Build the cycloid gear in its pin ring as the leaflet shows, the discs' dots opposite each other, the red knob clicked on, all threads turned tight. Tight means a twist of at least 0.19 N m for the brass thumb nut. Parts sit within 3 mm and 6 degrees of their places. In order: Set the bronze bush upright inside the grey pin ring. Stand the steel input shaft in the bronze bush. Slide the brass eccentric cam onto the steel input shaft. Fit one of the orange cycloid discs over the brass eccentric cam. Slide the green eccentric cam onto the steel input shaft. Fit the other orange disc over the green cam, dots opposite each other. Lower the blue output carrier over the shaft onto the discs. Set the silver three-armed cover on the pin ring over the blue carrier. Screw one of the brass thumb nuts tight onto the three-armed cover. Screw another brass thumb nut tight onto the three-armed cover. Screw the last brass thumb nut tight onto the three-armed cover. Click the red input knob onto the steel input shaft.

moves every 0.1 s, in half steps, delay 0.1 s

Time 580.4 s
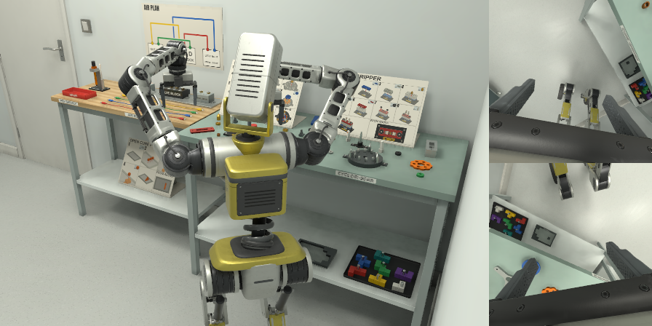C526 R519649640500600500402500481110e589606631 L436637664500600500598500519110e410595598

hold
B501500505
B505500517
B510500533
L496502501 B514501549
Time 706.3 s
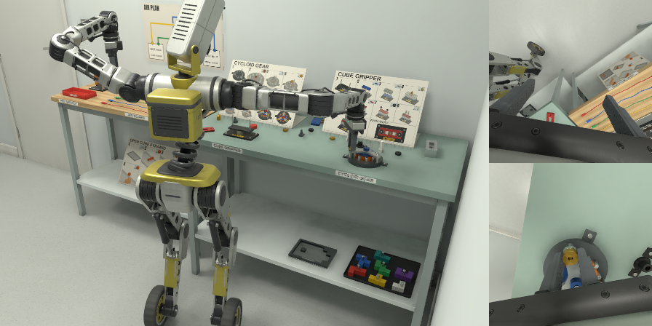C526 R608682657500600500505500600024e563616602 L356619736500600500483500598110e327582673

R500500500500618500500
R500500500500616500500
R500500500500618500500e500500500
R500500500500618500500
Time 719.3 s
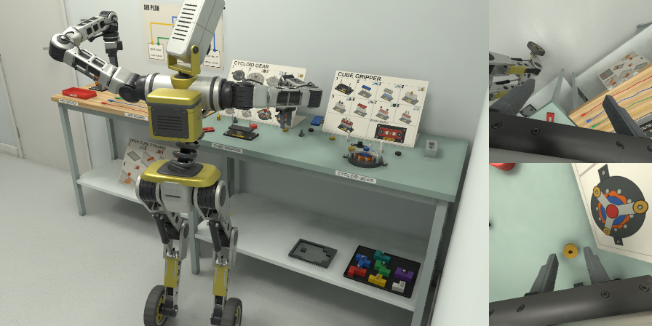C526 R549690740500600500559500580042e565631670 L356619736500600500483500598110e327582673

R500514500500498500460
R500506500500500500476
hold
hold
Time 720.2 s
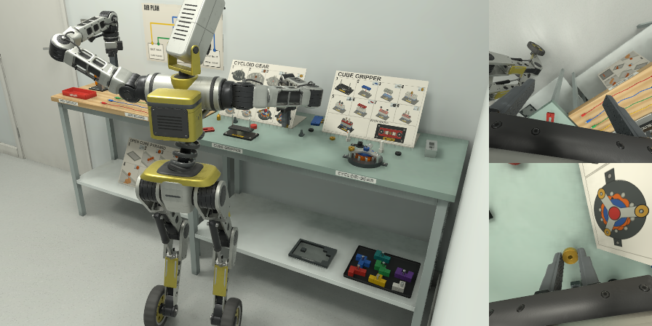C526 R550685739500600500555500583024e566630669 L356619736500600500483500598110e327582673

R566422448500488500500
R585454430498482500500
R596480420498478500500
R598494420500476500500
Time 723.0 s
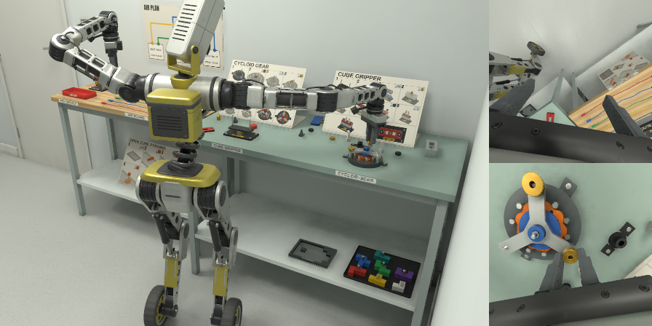C526 R631680670500600500468500595024e572621629 L356619736500600500483500598110e327582673

hold
R500504500500548500500
R500504500500596500500
R500504500500616500500
R500504500500618500500
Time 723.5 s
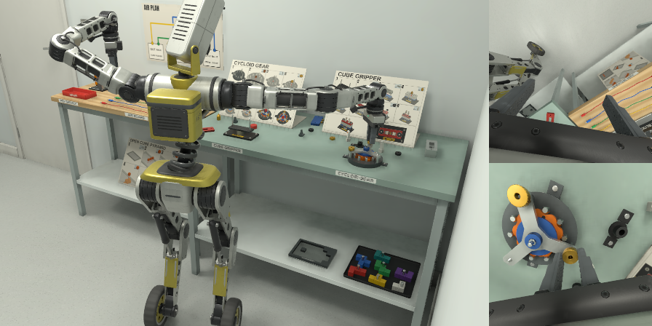C526 R631680670500600500500500600024e572621629 L356619736500600500483500598110e327582673

R500502500500618500500
R500502502500620500500
R500502502500620500500
R500502502502618500500
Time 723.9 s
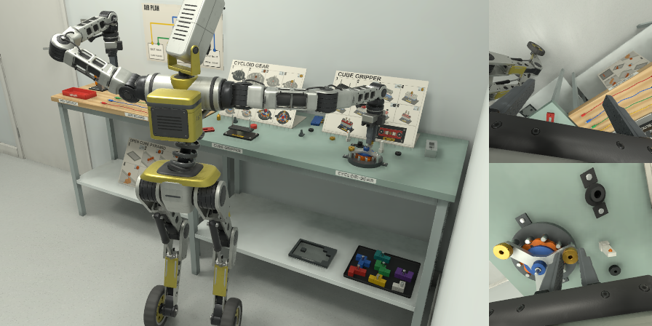C526 R631680670500600500576500565024e572621629 L356619736500600500483500598110e327582673

R500502500502618500500
R500502502500618500500
R500502502500618500500
R500502502500618500500
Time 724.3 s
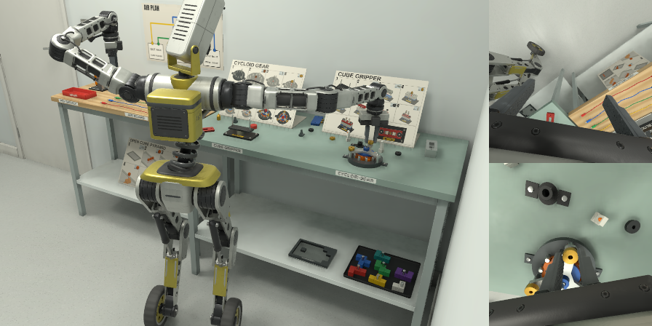C526 R631680670500600500599500485024e572622629 L356619736500600500483500598110e327582673

R500502502500618500500
R502502502500618500500
R502502502500618500500
R502502502500616500500
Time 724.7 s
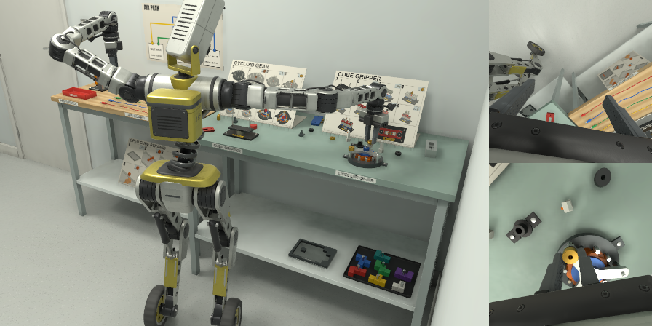C526 R631680670500600500553500415024e572622629 L356619736500600500483500598110e327582673

R502502502502616498500
R502502502500618498500
R502502502500618500500
R502502502500618500500
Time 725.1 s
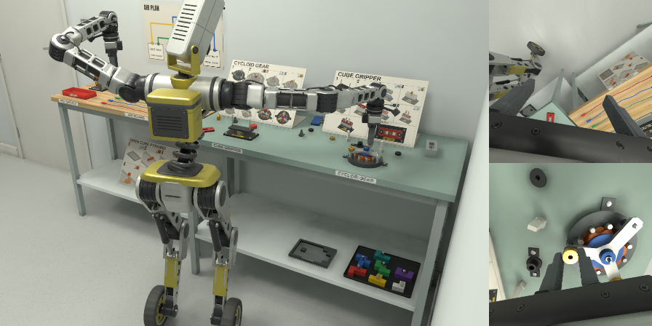C526 R631680670500600500470500405024e572622629 L356619736500600500483500598110e327582673

R502502500500618500500
R502502500500616500500
R502502500500616500500
R502502502500618500500e500494498
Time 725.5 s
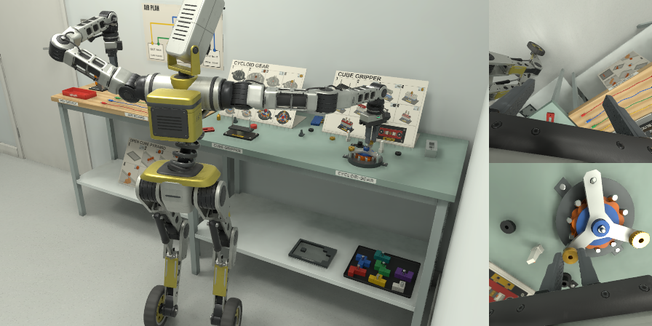C526 R631680670500600500408500460024e572622629 L356619736500600500483500598110e327582673

R502502500500618500500
R502502500500610500500
R500502500500570500500
hold
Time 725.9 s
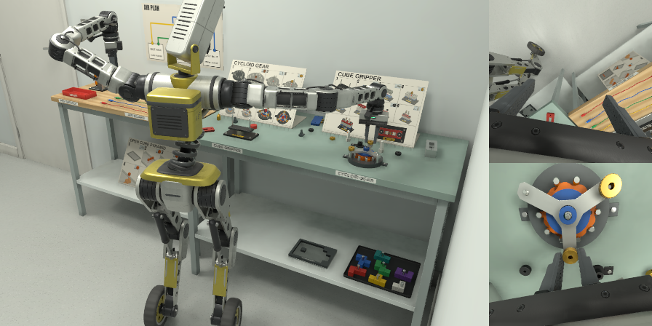C526 R631680670500600500409500542024e572621629 L356619736500600500483500598110e326582673

R500502500500504500500
hold
hold
R502502500500500500510
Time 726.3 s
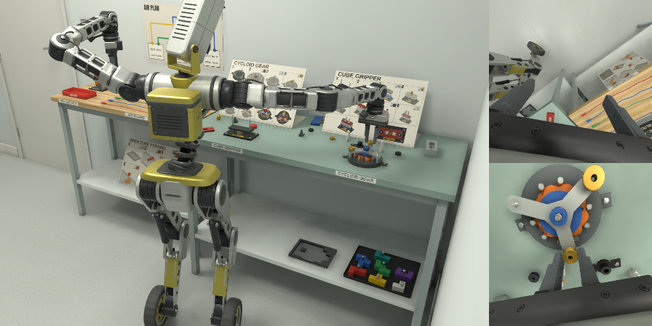C526 R631680670500600500415500552024e572621629 L356619736500600500483500598110e326582673

hold
R500500500500490500500
R498500500500450500500
R500500500500408500500
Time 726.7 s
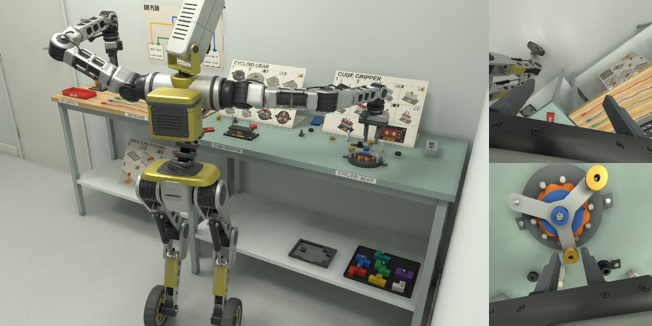C526 R631681670500600500412500547034e572621629 L356619736500600500483500598110e326582673

R500500500500388500500
R500500500500384500500
R500498500500382500500
R500498500500382500500
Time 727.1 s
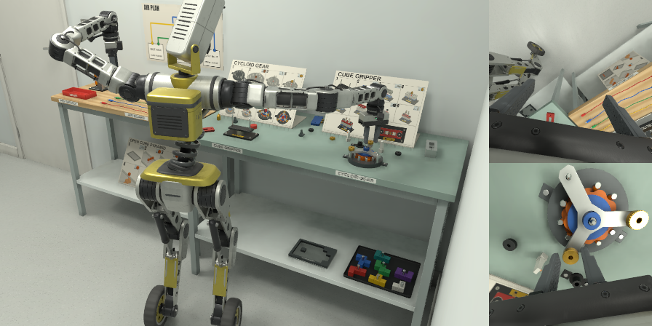C526 R631681670500600500405500468034e572621629 L356619736500600500483500598110e326582673

R500500500500382498500
R500502500500382498500
R500500500500384500500
R500500500500384500500
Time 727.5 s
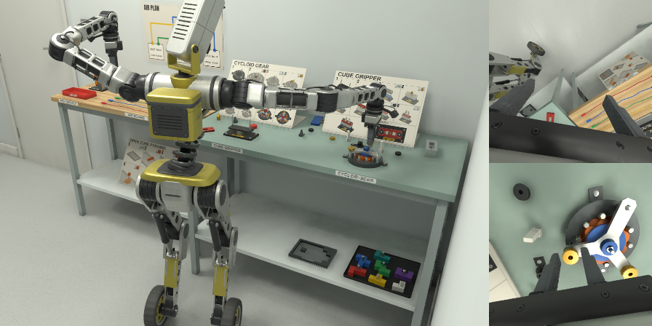C526 R631681670500600500463500407034e572621629 L356619736500600500483500598110e326582673

R500500500500382500500
R500500500500382500500
R500500500500382500500
R500500500500382500500
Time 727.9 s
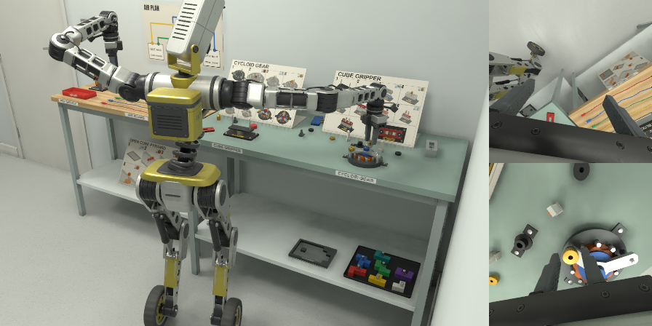C526 R631680670500600500546500411034e572621629 L356619736500600500483500598110e326582673

R500498500500382500500
R502498500500384500500
R500500500500384500500
R500502502500382500500
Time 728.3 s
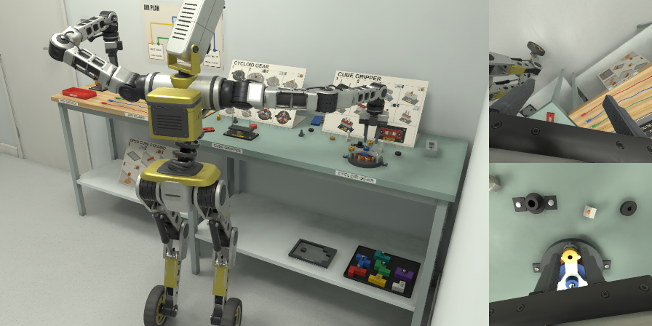C526 R631680670500600500597500477034e572621629 L356619736500600500483500598110e326582673

R500500502500382500500
R500500500500382500500
R500500500500382500500
R500500500500382500500
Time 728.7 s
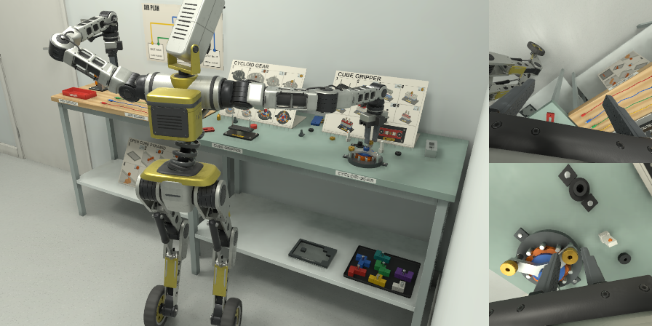C526 R631680670500600500581500559034e572622629 L356619736500600500483500598110e326582673

R500500500500382500500
R500500500500382500500
R500498500500384500500
R500500500500392500500
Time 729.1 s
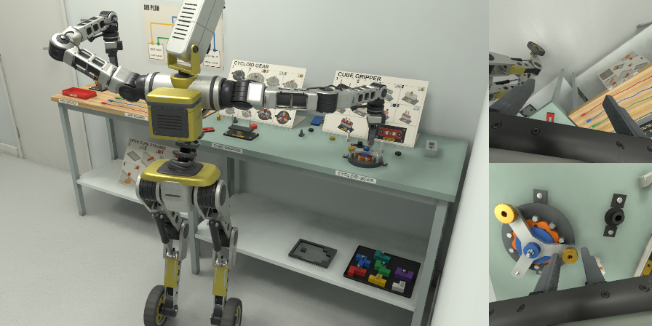C526 R631680670500600500507500600034e572622629 L356619736500600500483500598110e326582673

R500500500500430500500
hold
R500500500500496500500
hold
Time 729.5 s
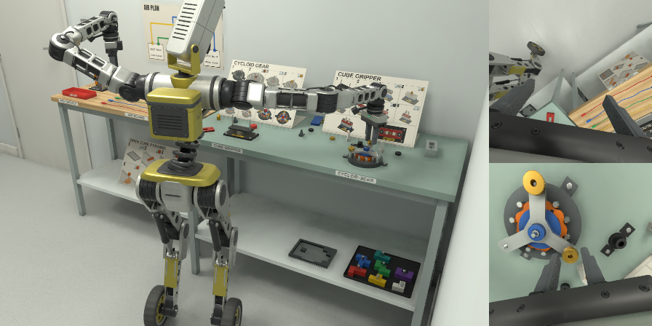C526 R631680670500600500466500594034e572622629 L356619736500600500483500598110e326582673

hold
R500500500500500500466
hold
hold
hold
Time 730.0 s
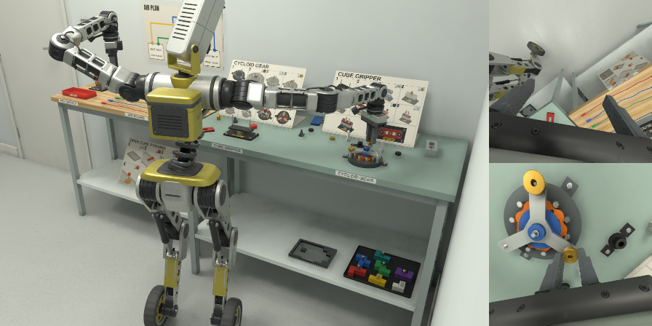C526 R631680670500600500466500594024e572622629 L356619736500600500483500598110e326582673

R500500500500508500500
R500500500500548500500
R500500500500592500500
R500500500500614500500
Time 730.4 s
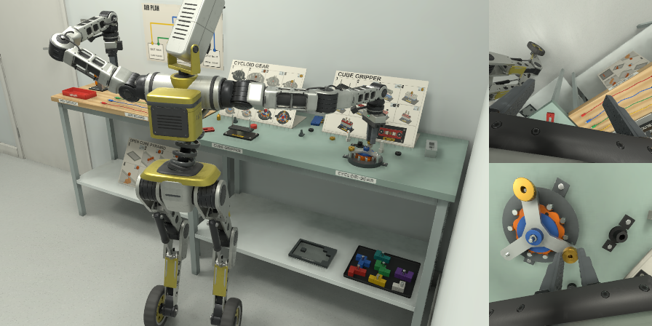C526 R631680670500600500489500599023e572622629 L356619736500600500483500598110e326582673

R500500500500616500500
R500500500500616500500
R500500502500618500500
R500500502500618500500
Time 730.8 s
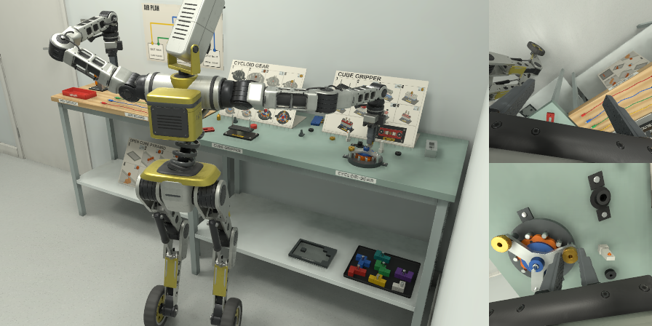C526 R631680670500600500568500574023e572622629 L356619736500600500483500598110e326582673

R500500502500618500500
R500500502500618500500
R500500502500618500500
R500500502500618500500
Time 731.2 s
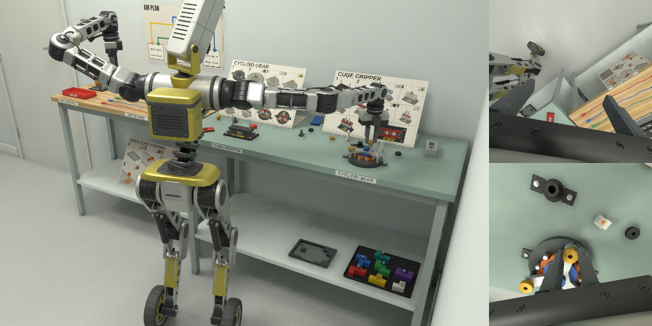C526 R631680670500600500600500496023e572622629 L356619736500600500483500598110e326582673

R500500502500618500500
R502500502500618500500
R502500502502618500500
R502500502502618500500
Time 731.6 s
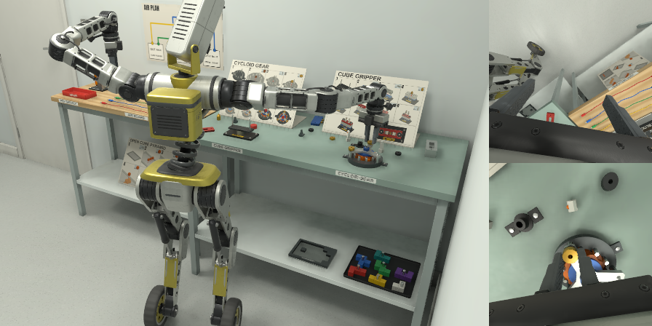C526 R631680670500600499562500422023e572622629 L356619736500600500483500598110e326582673

R502500502500618500500
R502500502500618500500
R502500502500618498500
R502500502500618498500
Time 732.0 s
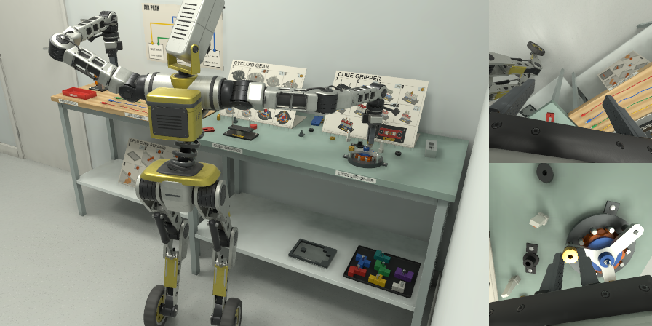C526 R631680670499600500481500402023e572622629 L356619736500600500483500598110e326582673

R502500500500618500500
R502500500500618500500
R502500500500618498500
R502500500500618500500
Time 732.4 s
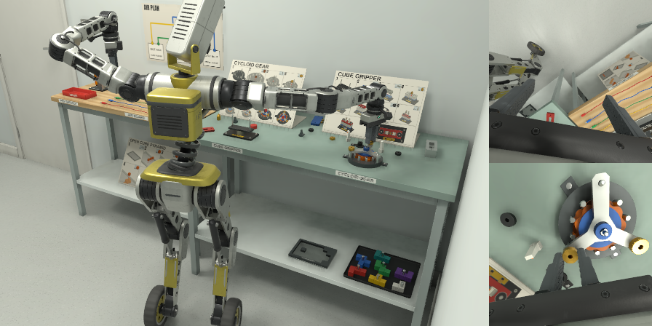C526 R631680670500600500413500451023e572622629 L356619736500600500483500598110e326582673

R502500500500618500500
R502502500500618500500
R502502500500610500500
R500500500500570500500
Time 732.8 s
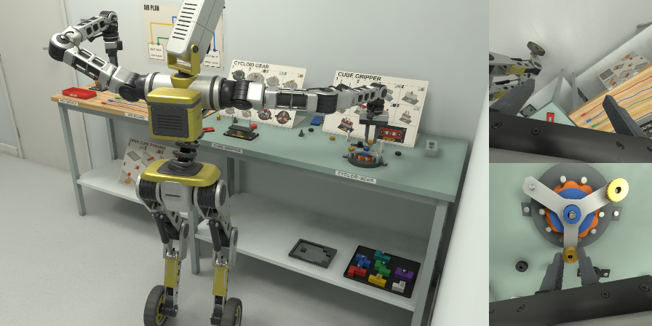C526 R631680670500600500406500534023e572622629 L356619736500600500483500598110e326582673

R500500500500526500500
hold
hold
R500500500500500500510
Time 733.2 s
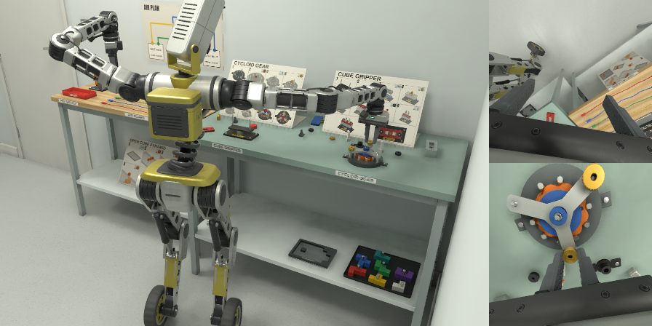C526 R631680670500600500415500553023e572622629 L356619736500600500483500598110e326582673

hold
hold
hold
R500500500500492500500
R500500500500452500500
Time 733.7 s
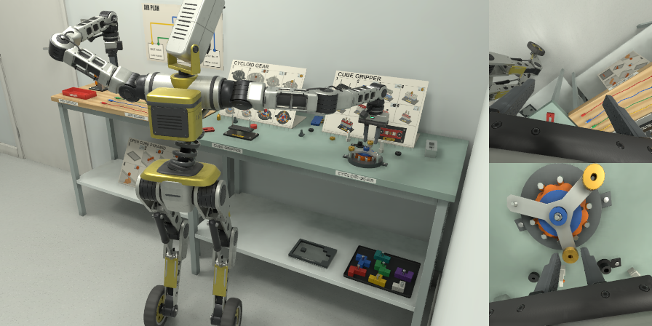C526 R631680670500600500415500553033e572622629 L356619736500600500483500598110e326582673

R500500500500408500500
R500502500500386500500
R500502500500382500500
R500500500500382500500
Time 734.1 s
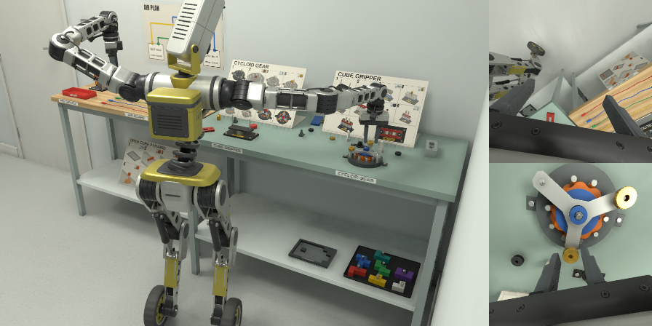C526 R631681670500600500400500500033e572622629 L356619736500600500483500598110e326582673

R500498500500384498500
R500500500500384498500
R500500500500382500500
R500500500500382500500
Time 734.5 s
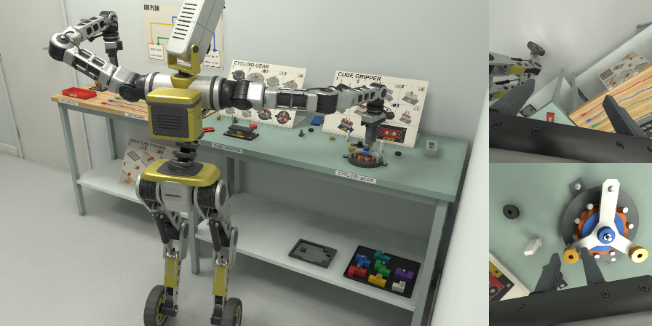C526 R631680670500600500435500424033e572622629 L356619736500600500483500598110e326582673

R500500500500382500500
R500500500500382500500
R500500500500382500500
R500500500500382500500
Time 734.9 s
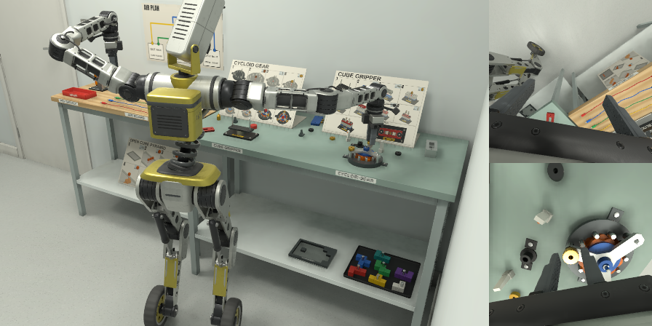C526 R631680670500600500515500401033e572622629 L356619736500600500483500598110e326582673

R500500500500382500500
R500500500500382500500
R500500500500384500500
R500500500500384500500
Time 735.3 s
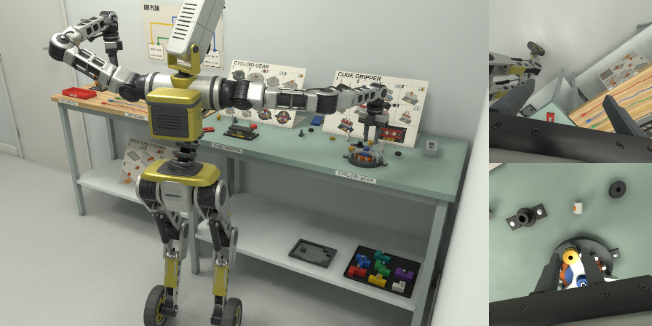C526 R631681670500600500585500448033e572623629 L356619736500600500483500598110e326582673

R500500500500382500500
R500500500500382500500
R500500500500382500500
R500500500500382500500
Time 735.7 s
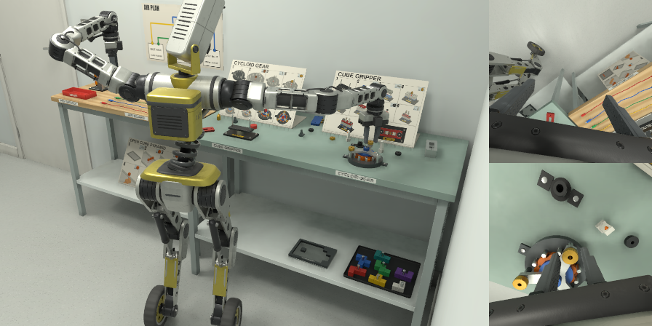C526 R631681670500600500595500530033e572623629 L356619736500600500483500598110e326582673

R500500500500382500500
R500500500500382500500
R500500500500382500500
R500500500500384500500
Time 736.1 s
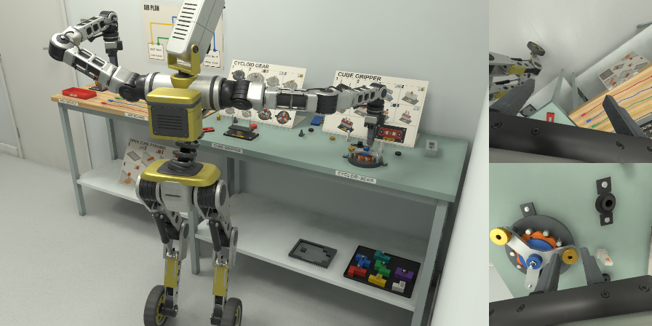C526 R631681670500600500539500592033e572623629 L356619736500600500483500598110e326582673

R500500500500392500500
R500500500500430500500
R500500500500472500500
hold
